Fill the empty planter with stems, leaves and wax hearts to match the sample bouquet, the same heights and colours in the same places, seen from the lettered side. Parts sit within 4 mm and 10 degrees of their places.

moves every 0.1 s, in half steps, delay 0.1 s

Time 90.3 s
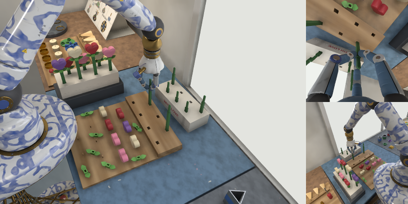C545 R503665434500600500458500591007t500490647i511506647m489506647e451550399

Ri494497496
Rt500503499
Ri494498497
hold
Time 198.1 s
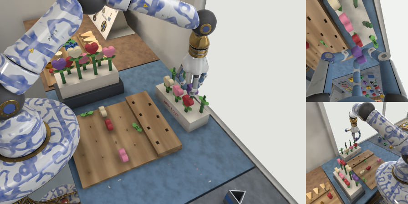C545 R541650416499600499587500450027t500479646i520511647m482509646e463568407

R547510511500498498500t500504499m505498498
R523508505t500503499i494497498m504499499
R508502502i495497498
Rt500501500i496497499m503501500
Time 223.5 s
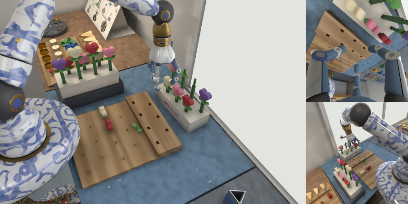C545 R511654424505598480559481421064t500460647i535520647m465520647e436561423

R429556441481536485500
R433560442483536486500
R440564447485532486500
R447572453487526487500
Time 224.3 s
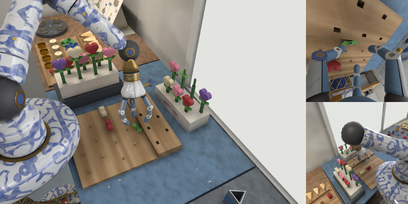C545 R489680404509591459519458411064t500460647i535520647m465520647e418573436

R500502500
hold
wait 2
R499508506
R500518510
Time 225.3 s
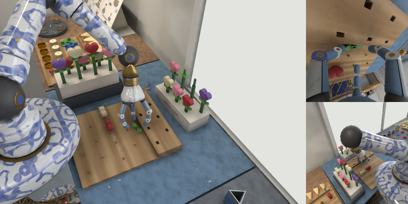C545 R488686405509591459519458411064t500460647i535520647m465520647e420577437

R500510500
R500504498
R498502491
R496500483
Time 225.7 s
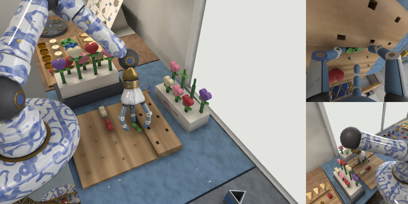C545 R488688405509591459519458411064t500460647i535520647m465520647e421579438

R494498480
R492500480
R492500482
R492498482
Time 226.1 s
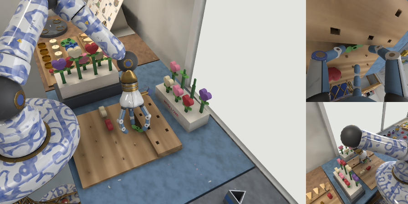C545 R487688401509591459519458411064t500460647i535520647m465520647e422577437

R492498482e496500501
R494500482e498500502
R498498491e500498498
R500494500e496498499
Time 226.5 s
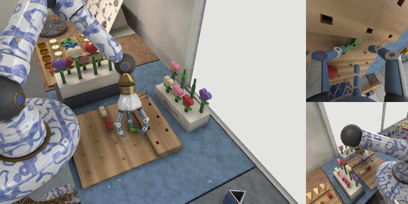C545 R485688397509591459519458411064t500460647i535520647m465520647e421576437

R500486502e492494498
R500480500e493488496
R500484500e495492497
Re498498500
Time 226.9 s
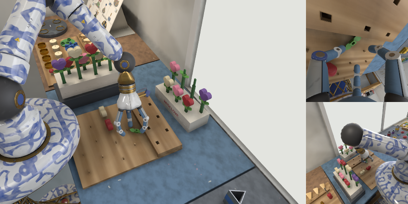C545 R485686397509591459519458411064t500460647i535520647m465520647e420575436

hold
hold
R506492499513512499500
R510484502528526496500
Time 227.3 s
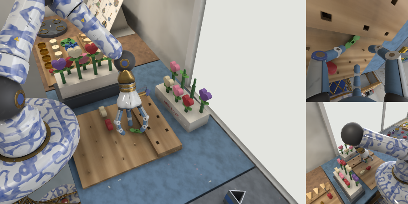C545 R485685397509591459519458411064t500460647i535520647m465520647e420574436

R512488501539534499500
R510498500545538502500t500504500i497498500m503499500
R512508501542534503500t500509500i492495500m507496500
R510512502536528504500t500513500i489494500m511494500
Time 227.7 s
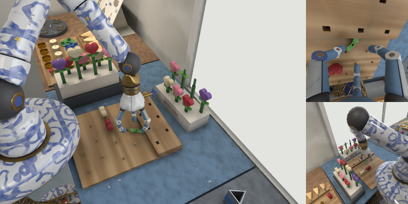C545 R488683399503599483495483401064t500460647i534520647m465520647e432562425

R508508502520516501500t500511500i490494500m511494500
Ri495497500m505497500
R498500500502500500500t500502499i498499499
Rt500505498i494497498m505497498
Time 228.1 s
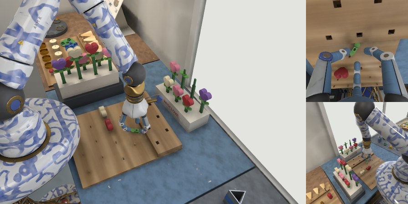C545 R489685399501600499482500402038t500473647i524514647m476514647e442558417

Rt500501500i498499500m502499500
hold
R500508500
R498516498
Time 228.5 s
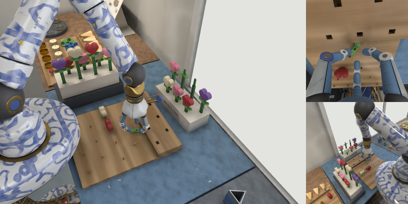C545 R489685399500600500483500402033t500475646i521512647m478513646e442558416

R498522498
R500524500
R500522500
R500518500t500502500i498499500m502498500
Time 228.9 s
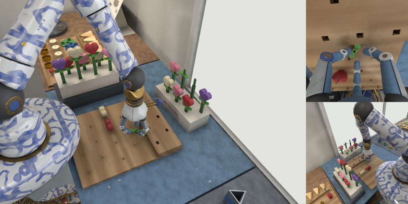C545 R489690399500600500483500402034t500475647i522512647m478513647e445560417

R500510500t500504499i496497499m504497499
R500504500t500502500i498499500m502499500
R502502500t500505500i495497500m505498500
R504500499m504498500
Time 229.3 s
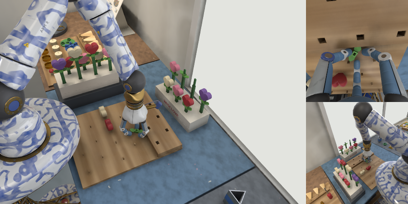C545 R489692399500600500483500402028t500478646i519511646m480511646e447562417

Rt500505500i495497500m504497500
R502500498t500505500i495497500m504497500
Rt500500499i495497500m500499500
Rt500499499i495497499
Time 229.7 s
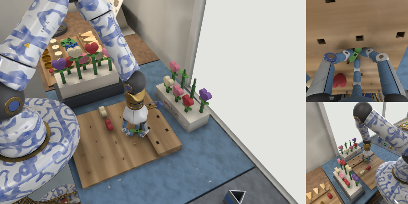C545 R489692399500600500483500402021t500481647i515509647m484510647e447562417

Ri494496499
Ri494496499
hold
Ri495496500
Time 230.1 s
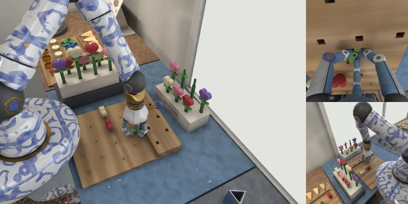C545 R489693399500600500483500402018t500479647i510507647m483509647e448562417

Ri495496500
Rt500503499i497497498m504498498
Rt500505498i496496496m507496497
hold
